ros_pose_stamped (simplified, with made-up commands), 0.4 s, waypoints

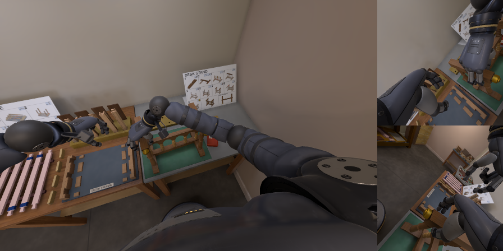R 447 85 259, 0 4 -100, -8 100 4, 44, tips 15 17 125, 24 76 125, 6 77 125, -10 41 65, -22 39 59. L 475 218 349, 2 -1 -100, -94 35 -2, 38, tips 15 -20 124, 24 -73 125, 7 -73 125, -10 -40 66, -21 -39 59. Base. Head -18 55. Camera 119 -22 809, 55 -17 -82, -30 -95 0
right_pose: {position: {x: 0.4471, y: 0.0850, z: 0.2591}, orientation: {x: -0.042, y: 0.999, z: 0.021, w: 0.002}}
right_gripper: {position: 0.0439}
right_thumb: {thumb_x: 0.0150, thumb_y: 0.0173, thumb_z: 0.1246}
right_index: {index_x: 0.0239, index_y: 0.0759, index_z: 0.1254}
right_middle: {middle_x: 0.0061, middle_y: 0.0765, middle_z: 0.1253}
right_ring: {ring_x: -0.0101, ring_y: 0.0407, ring_z: 0.0655}
right_little: {little_x: -0.0217, little_y: 0.0389, little_z: 0.0595}
left_pose: {position: {x: 0.4747, y: 0.2177, z: 0.3491}, orientation: {x: -0.571, y: 0.821, z: -0.009, w: 0.006}}
left_gripper: {position: 0.0379}
left_thumb: {thumb_x: 0.0151, thumb_y: -0.0203, thumb_z: 0.1243}
left_index: {index_x: 0.0236, index_y: -0.0734, index_z: 0.1254}
left_middle: {middle_x: 0.0066, middle_y: -0.0730, middle_z: 0.1249}
left_ring: {ring_x: -0.0096, ring_y: -0.0402, ring_z: 0.0659}
left_little: {little_x: -0.0210, little_y: -0.0393, little_z: 0.0593}
base: {forward: 0.0000, left: 0.0000, turn_left: 0.000}
head: {pan: -0.308, tilt: 0.959}

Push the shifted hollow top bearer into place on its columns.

right_pose: {position: {x: 0.4477, y: 0.0852, z: 0.2551}, orientation: {x: -0.042, y: 0.999, z: 0.022, w: 0.002}}
right_gripper: {position: 0.0379}
right_thumb: {thumb_x: 0.0150, thumb_y: 0.0223, thumb_z: 0.1246}
right_index: {index_x: 0.0238, index_y: 0.0719, index_z: 0.1253}
right_middle: {middle_x: 0.0061, middle_y: 0.0725, middle_z: 0.1253}
right_little: {little_x: -0.0215, little_y: 0.0388, little_z: 0.0595}
left_pose: {position: {x: 0.4745, y: 0.2177, z: 0.3492}, orientation: {x: -0.571, y: 0.821, z: -0.009, w: 0.006}}
left_gripper: {position: 0.0377}
left_thumb: {thumb_x: 0.0152, thumb_y: -0.0208, thumb_z: 0.1241}
left_index: {index_x: 0.0237, index_y: -0.0736, index_z: 0.1257}
left_middle: {middle_x: 0.0069, middle_y: -0.0728, middle_z: 0.1253}
left_ring: {ring_x: -0.0096, ring_y: -0.0406, ring_z: 0.0657}
left_little: {little_x: -0.0216, little_y: -0.0390, little_z: 0.0592}
base: {forward: -0.0001, left: 0.0000, turn_left: 0.000}
head: {pan: -0.306, tilt: 0.960}
